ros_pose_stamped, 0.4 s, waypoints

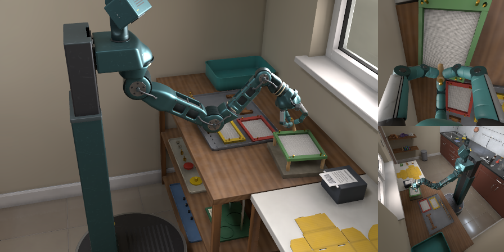R 688 -111 148, 28 -12 -95, -83 48 -30, 9, tips 0 -13 136, 11 6 136, -11 6 136. Base. Camera -92 -1473 1056, 21 83 -52, 97 -24 0
pose: {position: {x: 0.6884, y: -0.1112, z: 0.1479}, orientation: {x: -0.497, y: 0.854, z: -0.124, w: 0.093}}
gripper: {position: 0.0090}
thumb: {thumb_x: 0.0000, thumb_y: -0.0135, thumb_z: 0.1357}
index: {index_x: 0.0109, index_y: 0.0063, index_z: 0.1356}
middle: {middle_x: -0.0107, middle_y: 0.0062, middle_z: 0.1358}
base: {forward: 0.0000, left: 0.0000, turn_left: 0.000}

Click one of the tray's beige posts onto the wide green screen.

pose: {position: {x: 0.7230, y: -0.2078, z: 0.1519}, orientation: {x: -0.483, y: 0.864, z: -0.122, w: 0.071}}
gripper: {position: 0.0000}
thumb: {thumb_x: 0.0000, thumb_y: -0.0097, thumb_z: 0.1327}
index: {index_x: 0.0047, index_y: 0.0027, index_z: 0.1314}
middle: {middle_x: -0.0044, middle_y: 0.0026, middle_z: 0.1316}
base: {forward: 0.0002, left: 0.0000, turn_left: 0.000}
